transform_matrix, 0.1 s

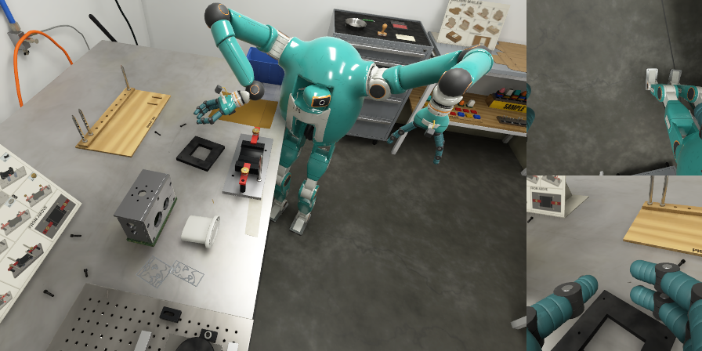R 510 -299 1083, 65 -64 -41, -71 -71 -3, 26, tips 0 -22 145, 12 21 147, -12 21 146. L 352 436 1193, 1 0 -100, 0 -100 0, 126, tips 0 75 145, 12 -74 147, -12 -74 147. Base. Camera 1210 322 1804, -60 -28 -75, -50 86 8
right matrix: 0.275 -0.707 0.651 0.510 -0.309 -0.706 -0.637 -0.299 0.911 -0.026 -0.413 1.083; gripper: 0.026; thumb: 0.000 -0.022 0.145; index: 0.012 0.021 0.147; middle: -0.012 0.021 0.146
left matrix: 1.000 0.001 0.005 0.352 0.001 -1.000 0.004 0.436 0.005 -0.004 -1.000 1.193; gripper: 0.126; thumb: 0.000 0.075 0.145; index: 0.012 -0.074 0.147; middle: -0.012 -0.074 0.147
base: 0.000 0.000 0.000

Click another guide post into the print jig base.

right matrix: 0.266 -0.783 0.562 0.499 -0.359 -0.621 -0.697 -0.352 0.895 -0.016 -0.447 1.080; index: 0.012 0.021 0.146
left matrix: 1.000 0.001 0.005 0.352 0.001 -1.000 0.005 0.435 0.005 -0.005 -1.000 1.193
